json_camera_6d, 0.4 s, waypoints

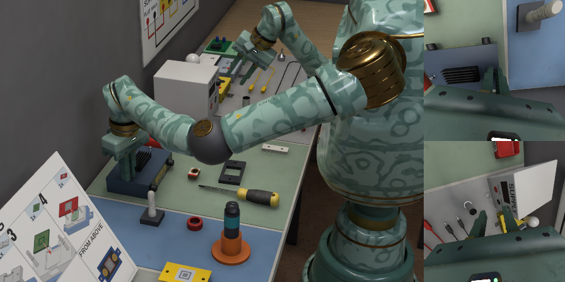R 70 -182 1741, -48 66 57, -83 -56 -4, 35. L -199 79 1480, -1 86 52, -59 41 -69, 8. Base. Camera 900, 1 -85 -52
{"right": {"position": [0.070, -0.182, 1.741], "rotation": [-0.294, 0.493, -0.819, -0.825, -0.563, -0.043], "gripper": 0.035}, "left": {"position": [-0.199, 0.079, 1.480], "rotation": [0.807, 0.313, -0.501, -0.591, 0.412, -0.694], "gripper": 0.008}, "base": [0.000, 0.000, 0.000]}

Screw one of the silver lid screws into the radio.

{"right": {"position": [0.070, -0.182, 1.741], "rotation": [-0.294, 0.493, -0.819, -0.829, -0.558, -0.038], "gripper": 0.035}, "left": {"position": [-0.199, 0.078, 1.481], "rotation": [0.863, 0.272, -0.425, -0.505, 0.445, -0.740], "gripper": 0.023}, "base": [0.000, 0.000, 0.000]}
